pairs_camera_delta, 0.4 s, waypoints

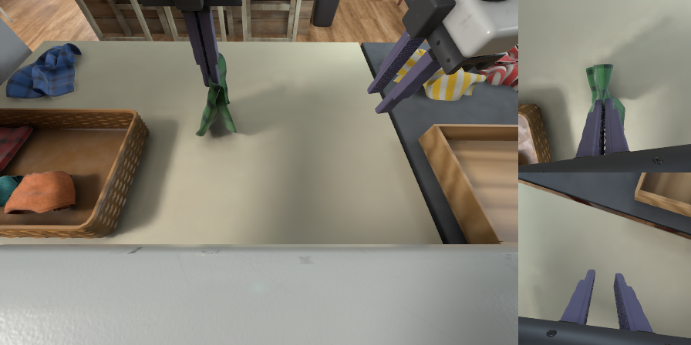R 209 -130 352, 0 31 95, 17 94 -30, 30. L -88 -176 382, -1 50 86, 100 -2 2, 3. Base. Head 0 60. Camera 1145, 0 -50 -87

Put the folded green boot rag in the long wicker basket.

R: position x=+0 y=+0 z=+0 | L: position x=-11 y=-9 z=-50 rotation rx=-0.1 ry=+0.9 rz=+1.3 grip=-1 | base forward=+0 left=+0 turn_left=+0.0
